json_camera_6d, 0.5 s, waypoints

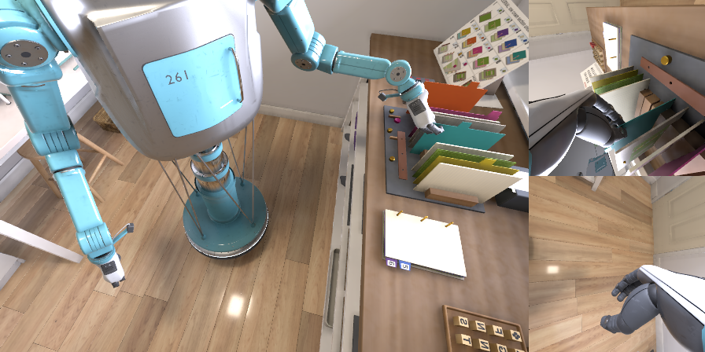R -493 301 813, -46 21 86, 30 95 -7, 40, tips 15 19 125, 21 74 125, 4 75 126. L 549 -155 784, 83 28 47, 4 -89 46, 0, tips 15 -41 124, 22 -52 125, 5 -53 125. Base. Camera 1464, 0 -55 -84
{"right": {"position": [-0.493, 0.301, 0.813], "rotation": [0.835, -0.229, 0.501, 0.303, 0.950, -0.072], "gripper": 0.040, "thumb": [0.015, 0.019, 0.125], "index": [0.021, 0.074, 0.125], "middle": [0.004, 0.075, 0.126]}, "left": {"position": [0.549, -0.155, 0.784], "rotation": [-0.550, 0.366, 0.750, 0.038, -0.887, 0.461], "gripper": 0.000, "thumb": [0.015, -0.041, 0.124], "index": [0.022, -0.052, 0.125], "middle": [0.005, -0.053, 0.125]}, "base": [0.000, 0.000, 0.000]}

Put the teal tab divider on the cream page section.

{"right": {"position": [-0.493, 0.301, 0.813], "rotation": [0.835, -0.229, 0.501, 0.303, 0.950, -0.072], "gripper": 0.041, "thumb": [0.015, 0.019, 0.125], "index": [0.021, 0.074, 0.126], "middle": [0.004, 0.074, 0.125]}, "left": {"position": [0.549, -0.166, 0.769], "rotation": [-0.548, 0.367, 0.752, 0.095, -0.866, 0.491], "gripper": 0.000, "thumb": [0.018, -0.064, 0.113], "index": [0.020, -0.038, 0.118], "middle": [0.005, -0.044, 0.121]}, "base": [0.000, 0.000, 0.000]}
